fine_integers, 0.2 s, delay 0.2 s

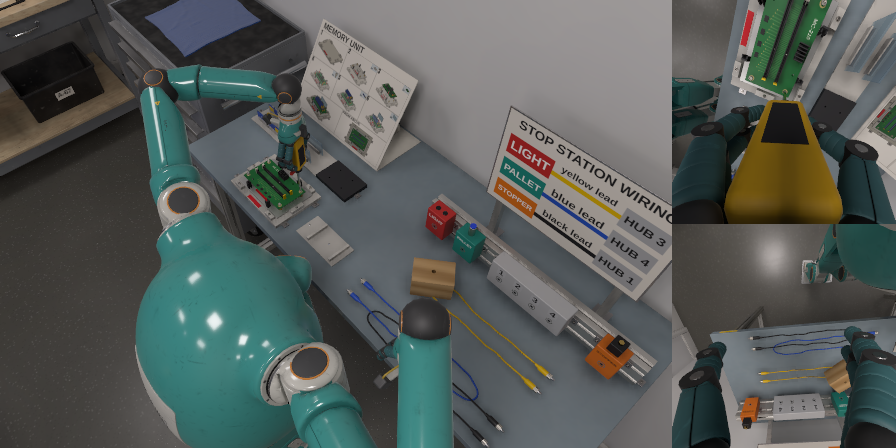R 169 -330 292, 1 0 -100, 0 100 0, 126, tips 0 -75 146, 12 74 147, -12 74 147. L 376 350 174, -1 -1 -100, 92 38 -1, 35, tips 0 27 145, 12 -26 146, -12 -26 146. Base. Camera -109 -533 1206, 34 50 -80, 79 -61 -4
16948,-32955,29231,30,31348,21,12610,0,-7491,14558,1151,7365,14673,-1151,7365,14673,37568,34970,17357,-17430,-26056,167,3535,0,2658,14475,1151,-2585,14631,-1151,-2588,14634,0,0,0

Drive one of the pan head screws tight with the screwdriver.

16992,-32913,29243,28,31351,15,12610,0,-7487,14559,1151,7360,14675,-1151,7360,14675,37605,35113,16940,-17418,-26046,164,2047,0,-464,13119,1151,-82,13746,-1152,-88,13749,0,0,0
